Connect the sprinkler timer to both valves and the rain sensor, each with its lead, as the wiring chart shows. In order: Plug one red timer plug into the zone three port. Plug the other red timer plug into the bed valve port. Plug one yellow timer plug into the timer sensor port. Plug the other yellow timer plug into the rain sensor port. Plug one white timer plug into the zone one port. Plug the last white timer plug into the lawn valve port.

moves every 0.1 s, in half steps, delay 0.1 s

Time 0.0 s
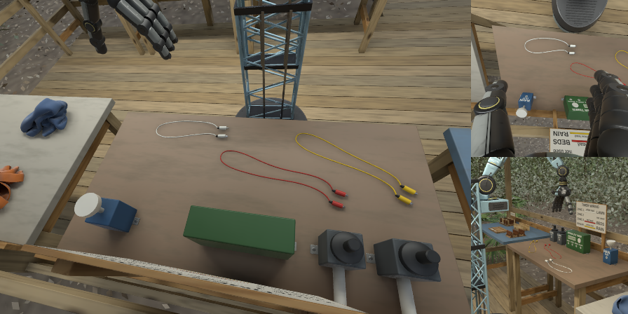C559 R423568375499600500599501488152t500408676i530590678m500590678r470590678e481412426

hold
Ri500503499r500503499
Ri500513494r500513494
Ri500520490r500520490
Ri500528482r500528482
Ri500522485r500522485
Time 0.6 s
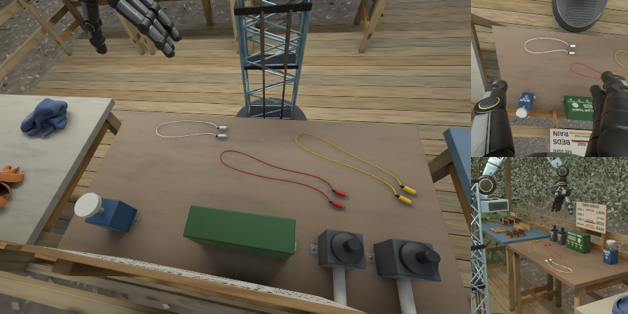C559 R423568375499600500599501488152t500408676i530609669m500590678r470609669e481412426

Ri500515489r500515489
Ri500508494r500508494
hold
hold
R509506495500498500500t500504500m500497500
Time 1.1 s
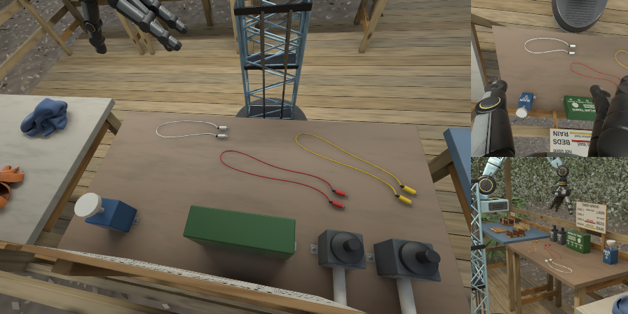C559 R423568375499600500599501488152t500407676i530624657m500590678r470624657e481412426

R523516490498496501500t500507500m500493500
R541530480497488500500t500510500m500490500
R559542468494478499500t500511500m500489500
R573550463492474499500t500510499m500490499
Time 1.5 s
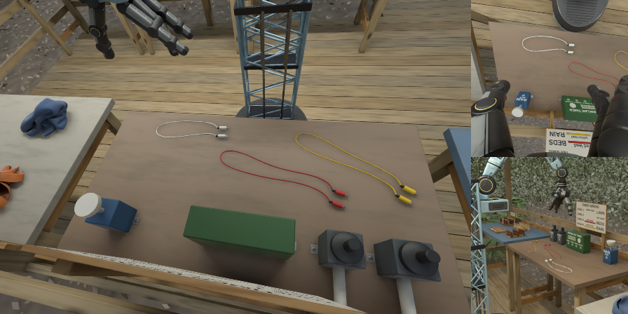C559 R427571372499600498600501493146t500414676i530624658m500583679r470624658e481413424

R578554460490472497500t500508499m500490499
R581554461490472497500t500507499m500489499
R580556459490472497500t500506500m500489500
R580556459492472496500t500507500m500489500
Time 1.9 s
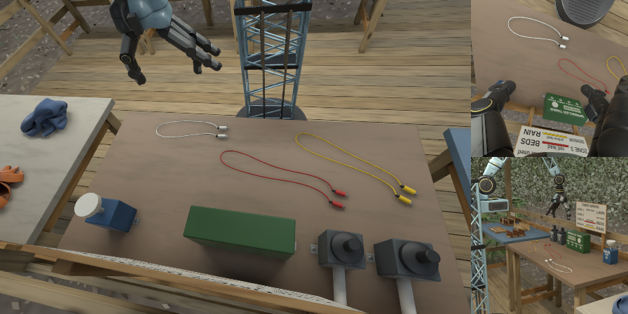C559 R444583363501600493599500513122t500425676i530624658m500570678r470624658e479417418

R580556462491474495500t500507500m500489500e483530462
R578554460491474495500t500508500m500488500e482534461
R580554459491474495500t500509500m500488500
R580556459491474495500t500509500m500488498
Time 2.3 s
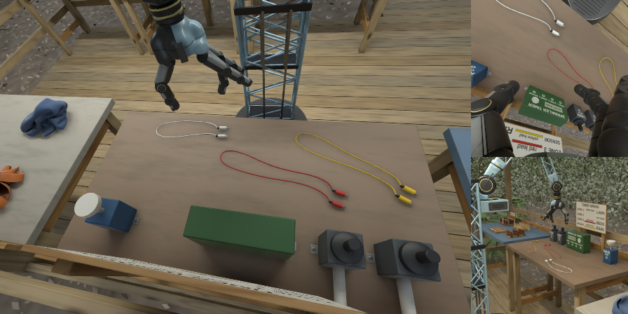C559 R461595354505599488594499533102t500432676i530624658m500557678r470624658e477423410

R578556460493474495500t500509500m500488492
R578556460493474495500t500509500m500488487
R580556459492472493500t500509500m500489485e469556455
R577556459492474493500t500510500m500490490e465560456
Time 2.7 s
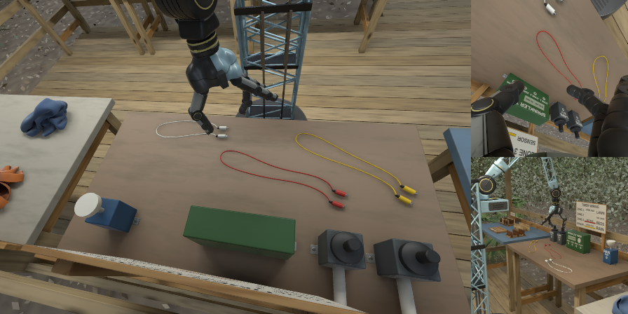C559 R478608344511598485586498551076t500441676i530624658m500540671r470624658e473433399

R576556460492474493500t500510497m500490495e475564453
R579558458492474493500t500511492m500490498e486566450
R580558459494474492500t500511487m500494499
R577556459494474492500t500511484m500494499
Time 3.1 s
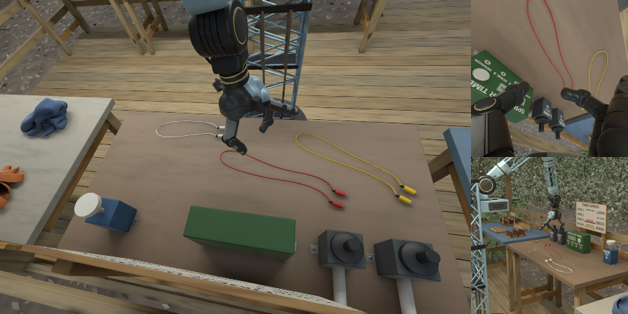C559 R498622333519597483572498570049t500455672i530624658m500527661r470624658e469450386

R576556460494474492500t500510488m500495500
R576558460495474491500t500509493m500495500
R578558460495474491500t500507498
R576558460495474494500t500506501
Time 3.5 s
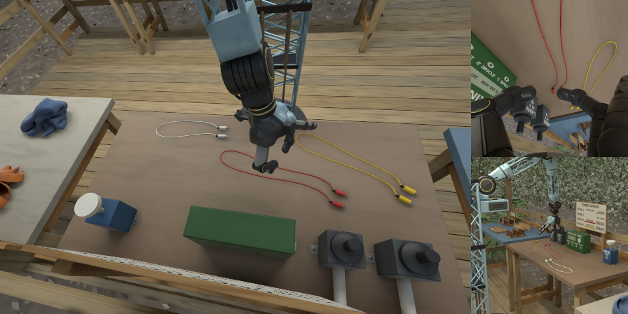C559 R514634324528595485556496583031t500468657i530624658m500521660r470624658e469467375

R576558460497474492500t500505501e497590461
R578558460495474491500t500506501e482598468
R573560460495474491500t500505500e491600469
R570558462498476491500t500500499e493606472
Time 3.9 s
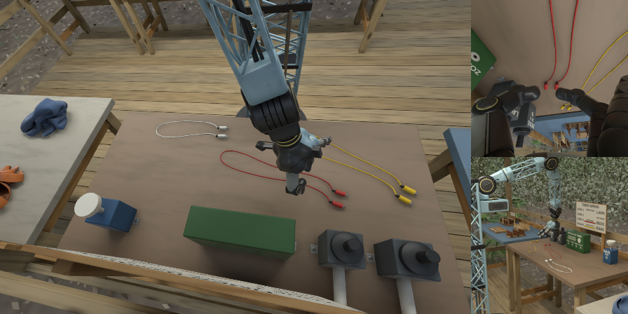C559 R530646316535593489540496591025t500473658i530624658m500520660r470624658e468482369

R569558465498476491500t500502498i500500499m500496498r500500499e491606479
R552548472498482494500t500501500i500501499m500501500r500501499e502584483
R533534481498490497500t500501500m500498499
R520518489t500503499i500501499m500496498r500501499
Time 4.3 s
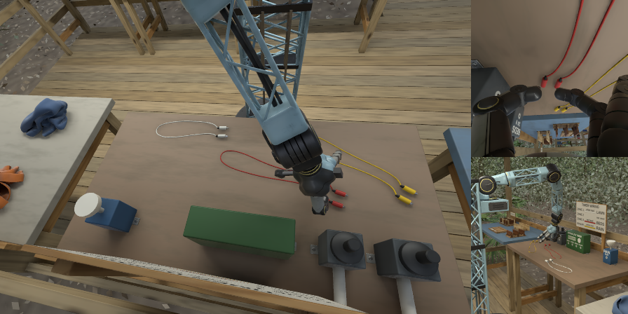C559 R543658308541591495523495597020t500475657i530621660m500519659r470621660e468503364

R509506498499500498500t500502501i500504496m500501501r500504496
hold
Rt500501501
R500500500
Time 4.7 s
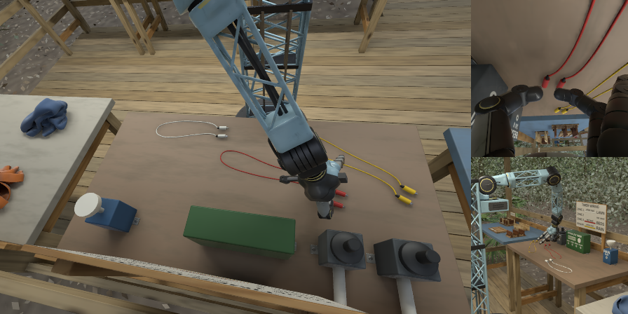C559 R546660307542591495522495597018t500477658i530621660m500519660r470621660e469507363

R504504499500496500500m500501500
R506510498500490500500
R510516497500484500500e490538500
R517524496500478500500e486558501
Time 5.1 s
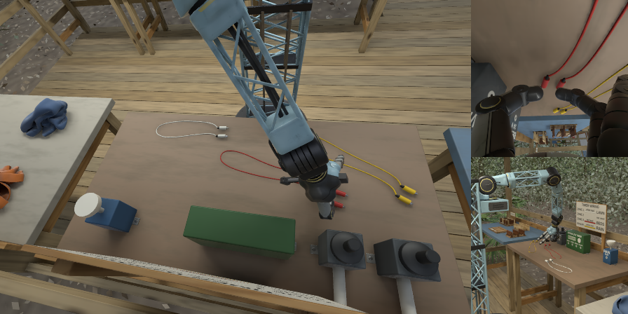C559 R547661307542591496518496598020t500477658i530621660m500520660r470621660e469509363

R516530495499478498500
R512534498500484500500
R507532499500492500500
R504526499e494540502
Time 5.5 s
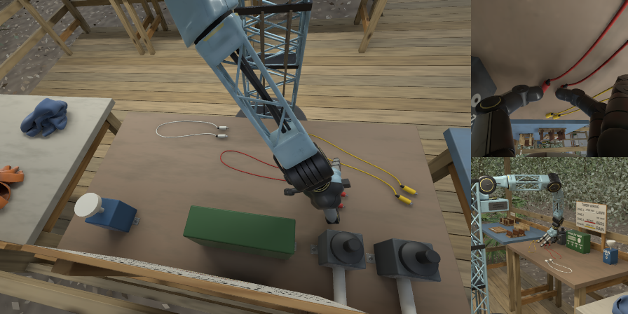C559 R550667306542591503504495600020t500477658i530621660m500521660r470621660e468520363

R500520500
hold
R500502500i500506494
Ri500503497r500504497
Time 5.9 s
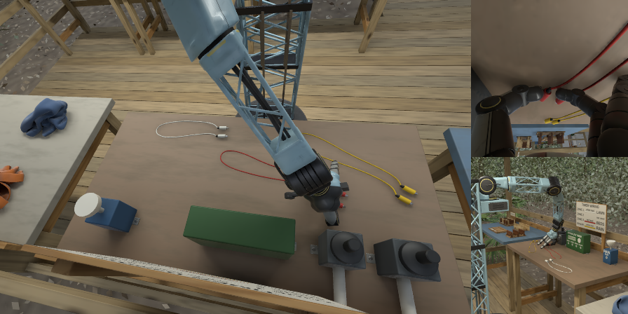C559 R550671306543590503503495600020t500477658i530622660m500521660r470621660e467526363

Rt500504500m500496500
Rt500505500m500495500
Rt500505500m500495500
Rt500504500m500495500
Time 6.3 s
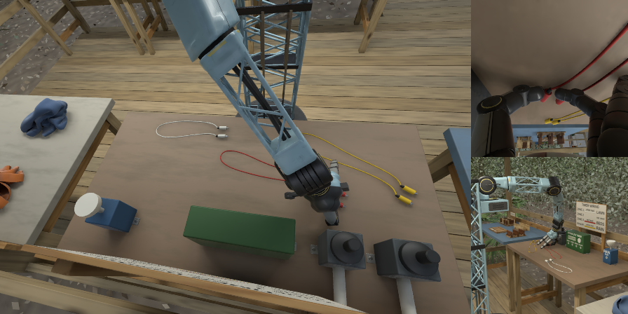C559 R550672306542590503503495600014t500480658i530622659m500517660r470624657e467526363

Rt500504500m500495500
Rm500495500
Rt500499500m500495500
Rt500503497i500502498m500493496r500499501
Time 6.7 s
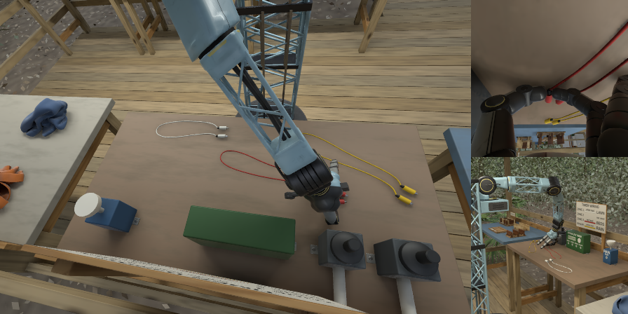C559 R550671306542590503503495600007t500483659i530622659m500514661r470625657e467526363

Rt500510494i500499501m500483490r500494505
Rt500517490i500495504m500476483r500493506
R500494500t500519488i500491507m500474481r500493506
R497482500i500489508m500473481r500492506
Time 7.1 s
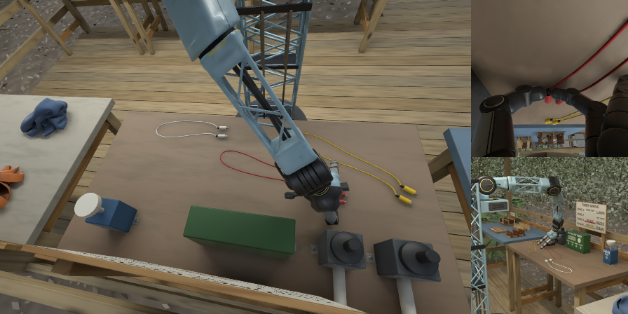C559 R550671306542590503503495600007t500482659i530622660m500512661r470621661e467526363

R494472499497498500500t500519487i500491507r500492506
R492464499i500496503r500492506
R492466499t500518488i500499500m500475483r500492505
R494470499t500515491i500498501m500480488r500492505
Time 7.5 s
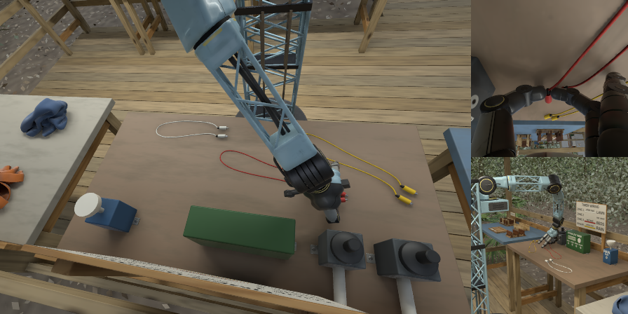C559 R549666306542591503502496600006t500483660i530608670m500512660r470612667e465521364

R497480500t500512493i500497502m500485492r500492505
Rt500511493i500494503m500486492r500492505
Ri500496502r500494503
Ri500499500r500498501
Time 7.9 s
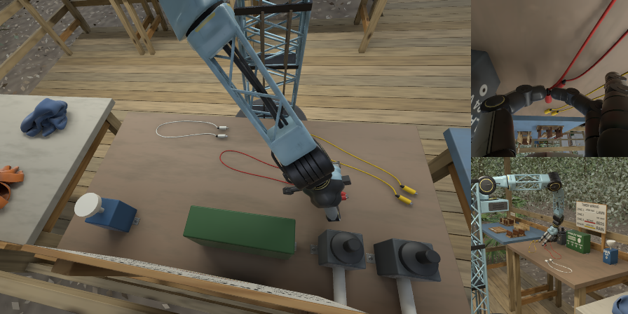C559 R548662306542591503502496600006t500483660i530606672m500512661r470603673e464518364

Ri500498501
R494492502500504500500i500496502r500499500
R486480501500508500500
R473470504500516500500
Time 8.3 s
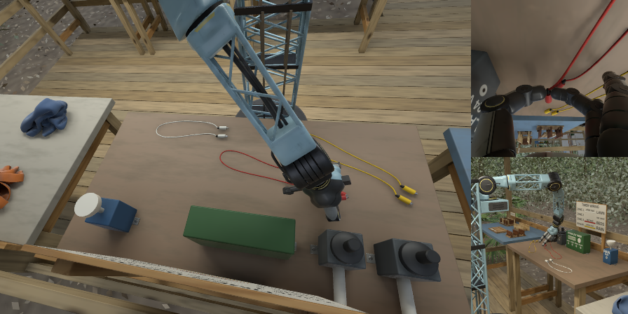C559 R548661306542591502503496600006t500483660i530601674m500512661r470600674e464517364

R461468508500526500500i500498501r500497501
R450470511501532502500t500512492m500484491r500497501
R446476512501536502500t500514491m500482489
R443482512501538502500t500515490i500499500m500479487
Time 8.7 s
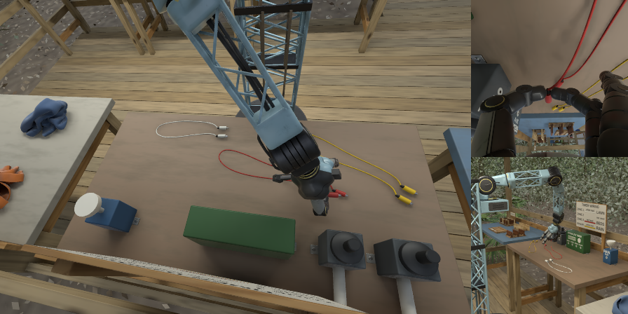C559 R538654308541591494524496597006t500483660i530598675m500512661r470596676e459502368

R442484513500538500500t500517489m500477485
R442488513500536500500t500518488i500499500m500475483
R442490513501536502500t500520486i500497501m500473481
R443492512501538502500
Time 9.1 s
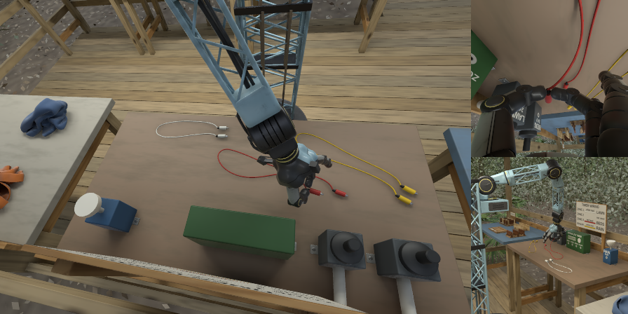C559 R526651311538591482551496586006t500483660i530597675m500512660r470595676e458491371

R442494510501538502500m500473481
R441498509501538502500
R441500509501536502500
R442502510501536502500
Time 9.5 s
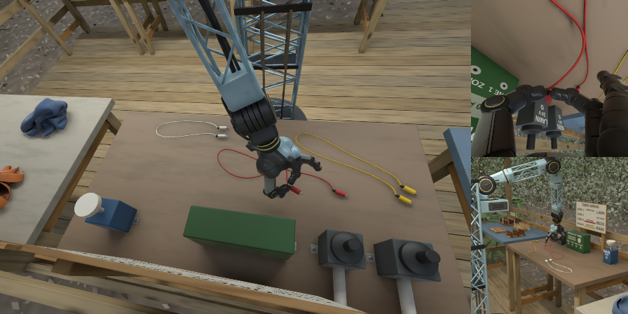C559 R514650313532591474571495570005t500482661i530595676m500511659r470595676e460485372

R441502506500538503500
R441504506501538502500t500517489m500481489
R440506505501538502500
R438510503501538502500e510494497
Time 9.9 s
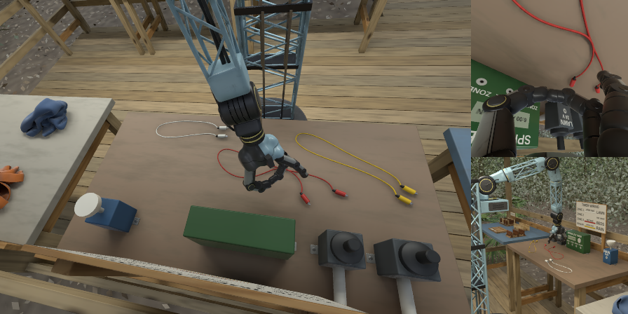C559 R502651315523591466588495548000t500487658i530595676m500504655r470595676e462480373

R442512501501538502500m500480488e509500495
R445514498501536502500t500517488
R465510497500524503500
Rt500515490i500495502m500483490r500494502
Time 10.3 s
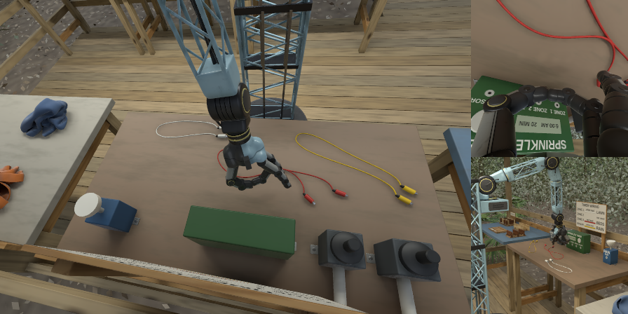C559 R488653315513592462598495521000t500487658i530595676m500504656r470595676e463480372

Rt500511492i500491504m500488493r500491504
R500500500500500500500t500508494m500492496
R506492501500496500500t500504495i500501500m500497498r500501500
R516480500500492500500t500496498i500517492m500507501r500517492
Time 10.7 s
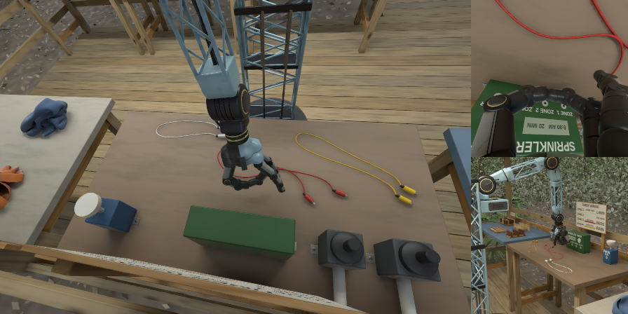C559 R487654315511592461598496517000t500487659i530588679m500504656r470588679e465480371

R534474501500482500500t500489500i500525487m500517504r500524488
R551476500499472498500t500488500i500531481m500519505r500531481
R561480500499466498500t500491501i500522485m500514504r500523484
R567488500499464498500i500514489m500506501
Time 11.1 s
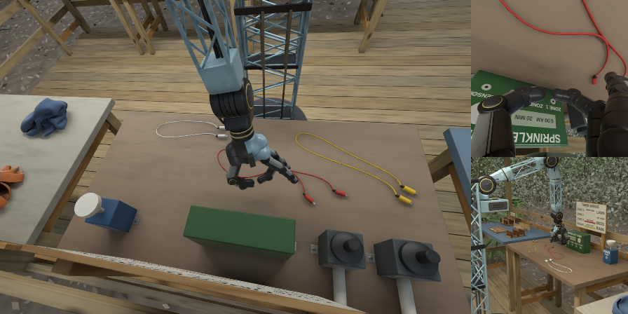C559 R494649315516591463595495530015t500479658i530610668m500517659r470610668e465476373

R572498501499464498500t500499500m500501500
R570506501499464498500i500504496m500499500r500503498
R570512501499462498500t500501500
R568520502499462498500
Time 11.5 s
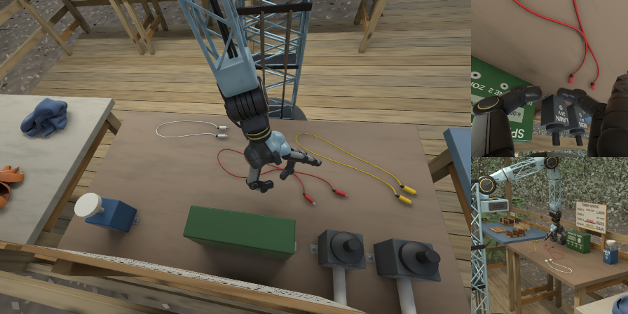C559 R509648315526591468584496554024t500475658i530621660m500523660r470624657e466478372

R565530502499464498500i500505496m500499500
R561540500499468498500t500501500
R544542501499476498500t500501500m500499500r500502498
R527536502499486498500i500501499m500499500
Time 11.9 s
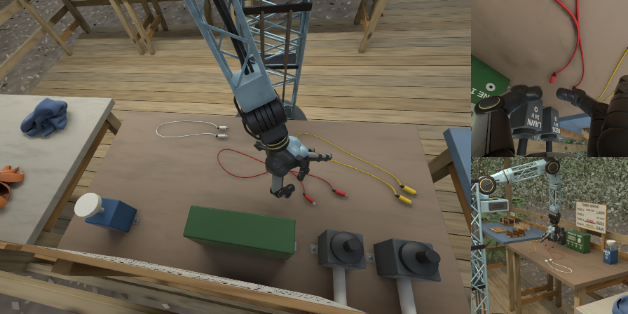C559 R523655315534591475566496575022t500476658i530624658m500522660r470623659e466488368

R511522501t500501500
hold
Rr500503497
R500500500
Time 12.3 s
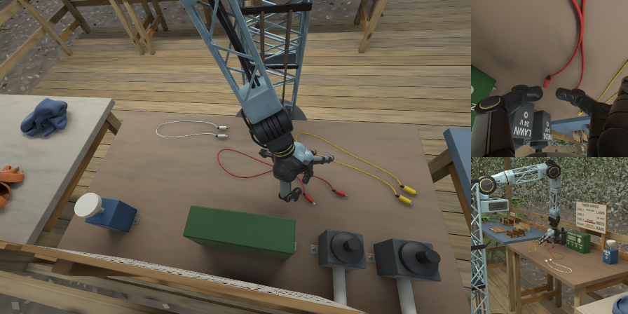C559 R527660315536591477561496579021t500477658i530625657m500521660r470623659e466494367

hold
R508510497
R518524493
R521536491
R517540492
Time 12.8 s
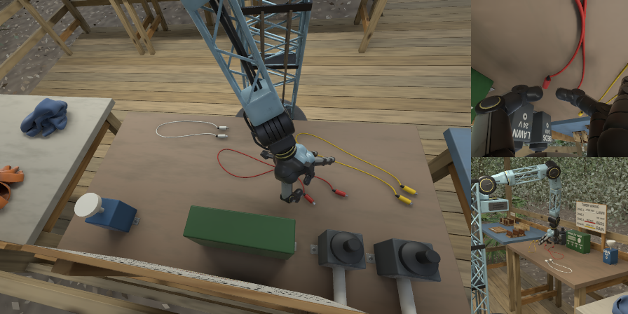C559 R529662314536590477561496579021t500477658i530625657m500521660r470622659e467497365

R509536495
R503530500
R500520500
R500510500
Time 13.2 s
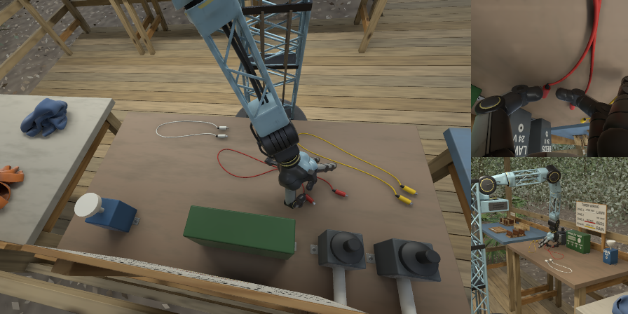C559 R531670313536591477561496579021t500477658i530625657m500521660r470622659e470504363

hold
hold
Rt500502500m500498500r500502498
Rt500505500m500495500
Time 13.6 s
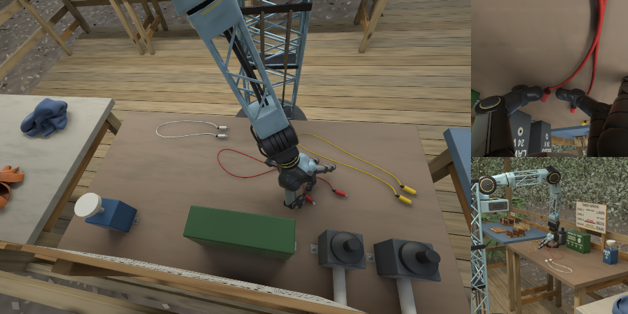C559 R531671313536591477561496579021t500477658i530625657m500521660r470622659e470505363

hold
Rt500504500m500495500
Rt500504500m500495500
Rm500495500
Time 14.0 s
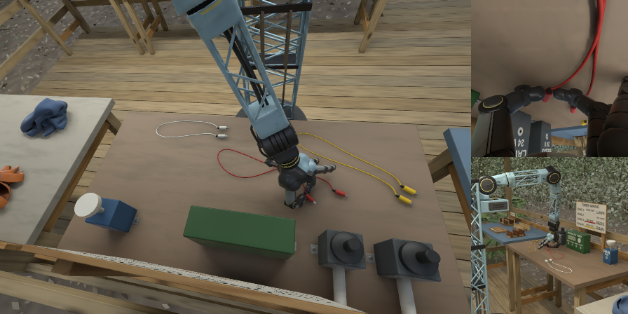C559 R531671313536591477561496579011t500481658i530625657m500516660r470621660e470505363

Rt500504500m500495500
Rt500500499m500499499
Rt500507495i500496503m500488493r500501499
Rt500513491i500493506m500478486r500498502
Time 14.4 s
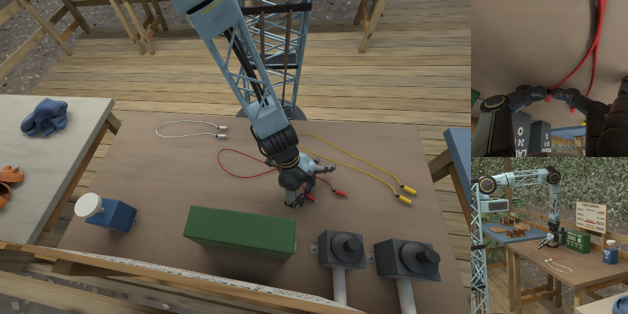C559 R531671313536590477561496579007t500483659i530625657m500513661r470621660e470505363

R500496500t500518489i500493506m500473482r500494505
R497486500500500500500i500492506r500492506
R495474504i500492506r500491506
R494466505i500492506m500473482r500493505
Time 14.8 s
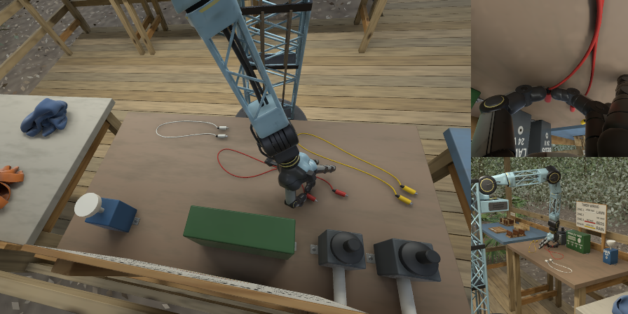C559 R531670313536591477561496579007t500482659i530619662m500512660r470616664e469504363

R494464502i500492505r500492505
R495470504i500492505r500492505
R497476502t500519487i500492505
R497488502i500492505r500495503
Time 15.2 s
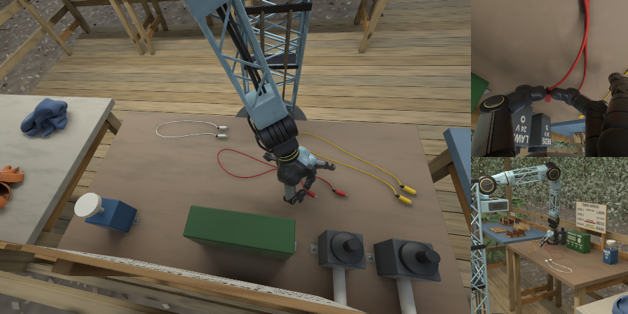C559 R530663314536591477561496579006t500482660i530609668m500512660r470606671e469497365

R498496501i500492505r500496502
Ri500491504
hold
R497496500i500495502r500497501
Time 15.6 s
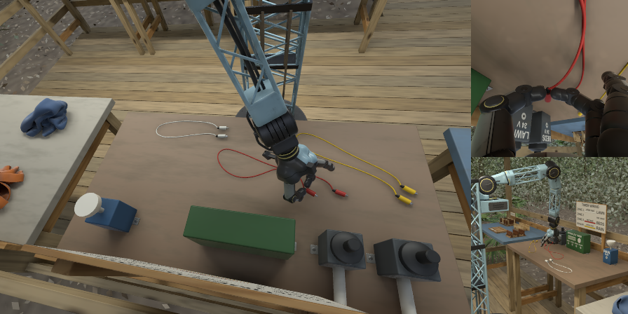C559 R530661314536591477561496579006t500482660i530600674m500512660r470600674e468496365

R490482500500504500500
R478468502500512500500
R463462504500522500500i500499501r500497501
R448464508500528500500
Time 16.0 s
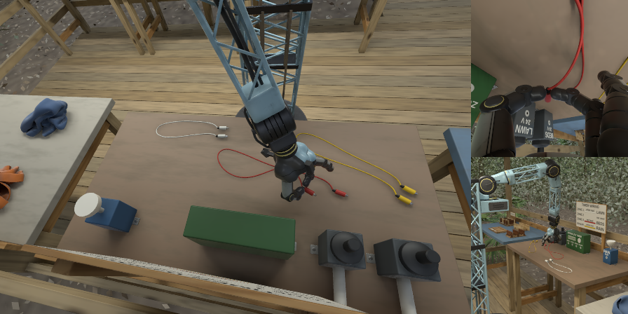C559 R526657314534591475566496575006t500482660i530595676m500512660r470597675e468489367

R438470509500534500500e495454517
R432478508503536500500
R431484506503536500500
R433490505501536502500
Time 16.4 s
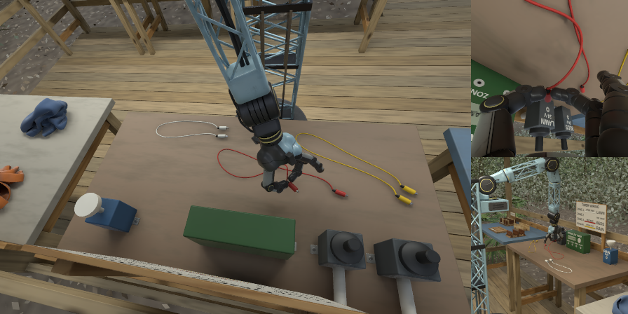C559 R512651316527591468583495556006t500482660i530595676m500512660r470595676e466480371

R431496504500536503500
R433502502501536502500
R430508499500536500500
R429512495500536500500e493504501
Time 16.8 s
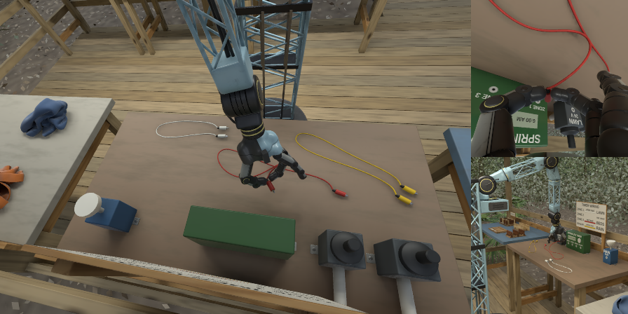C559 R497650317517591462595495531006t500482660i530595676m500512660r470595676e466478372

R430518492501536502500e498510497
R432524485501536502500e504516492
R437534476501534502500e507530487
R448536467500528503500
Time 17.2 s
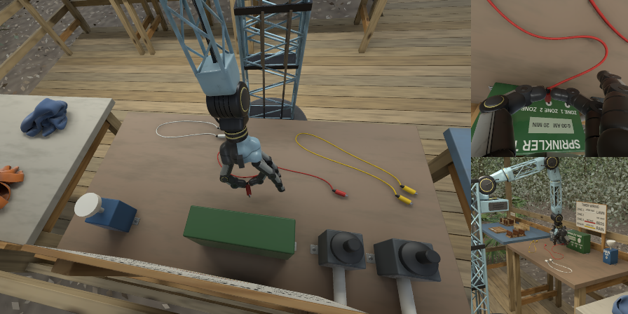C559 R482655315507591459600495504006t500482660i530595676m500512660r470595676e465482371

R465530469500516503500
R483520478500506500500
R493510491
R499504498498500501500
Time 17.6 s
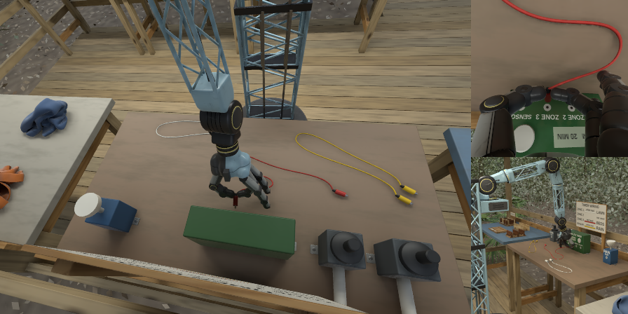C559 R475660309502591459600495493006t500482660i530595676m500512660r470595676e465487369

R503500500
hold
hold
R500496490498500501500
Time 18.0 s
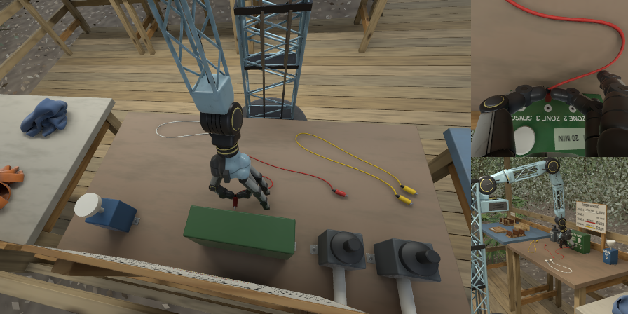C559 R475661309501591459600495493006t500482660i530595676m500512660r470595676e465487369

R503494478496500501500
R503496475496500501500
R500498477
R498498478
